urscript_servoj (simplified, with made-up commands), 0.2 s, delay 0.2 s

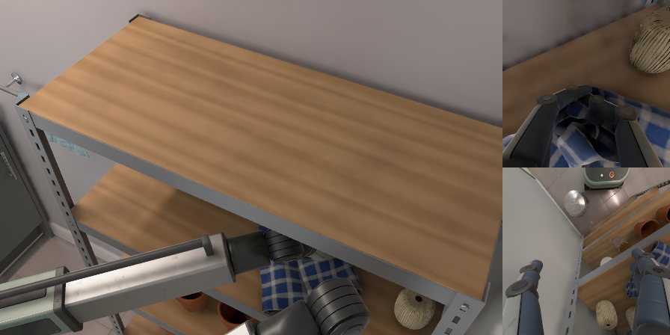R joints 6 116 240 0 -115 -96, 647 -231 1223, 2 0 -100, 0 100 0, 126, tips 0 -75 146, 12 74 147, -12 74 147. L joints -16 99 266 -28 -62 115, 868 46 1115, 68 24 -70, 15 -97 -19, 0, tips 0 -1 141, 12 0 143, -12 -14 147. Torso joints 671. Camera 415 -434 2021, 32 61 -73, 89 -46 0
right: servoj([0.1019, 2.0185, 0.240, 0.0030, -1.9991, -1.6716])
right: rq_move(0)
right: set_thumb([0.000, -0.075, 0.146])
right: set_index([0.012, 0.074, 0.147])
right: set_middle([-0.012, 0.074, 0.147])
left: servoj([-0.2714, 1.7235, 0.266, -0.4840, -1.0760, 2.0060])
left: rq_move(255)
left: set_thumb([0.000, -0.001, 0.141])
left: set_index([0.012, 0.000, 0.143])
left: set_middle([-0.012, -0.014, 0.147])
set_torso([0.671])

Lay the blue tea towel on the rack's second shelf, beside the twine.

left: servoj([-0.2713, 1.7466, 0.268, -0.4782, -1.0955, 1.9965])
left: rq_move(151)
left: set_thumb([0.000, 0.038, 0.145])
left: set_index([0.012, -0.035, 0.146])
left: set_middle([-0.012, -0.036, 0.146])
